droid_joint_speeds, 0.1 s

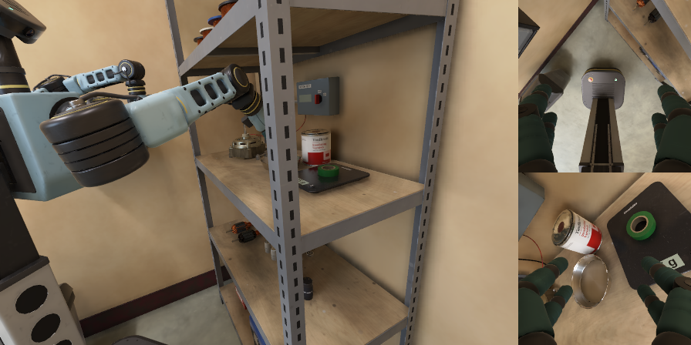R joints 96 135 -82 131 -106 55 -12, 347 -577 1105, 70 -34 -62, -71 -34 -62, 79, tips 19 -48 131, 19 48 131, -19 48 131, -19 -47 131. L joints 113 14 -89 90 -67 97 -12, 411 -13 1124, 0 0 -100, 0 -100 0, 112, tips 19 66 131, 19 -66 131, -19 -66 131, -19 66 131. Torso joints 702. Camera -318 -749 1212, 89 35 -31, 33 -94 -10

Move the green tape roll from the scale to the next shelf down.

[-0.24, -0.34, -0.21, -0.42, -0.61, -0.28, -0.31, 0.29, 0.000, 0.000, 0.000, 0.000, 0.000, 0.000, 0.000, 0.000, 0.000, 0.000, 0.000, 0.000, 0.00, 0.00, 0.00, 0.00, 0.00, 0.00, 0.00, 0.00, 0.000, 0.000, 0.000, 0.000, 0.000, 0.000, 0.000, 0.000, 0.000, 0.000, 0.000, 0.000, 0.000]
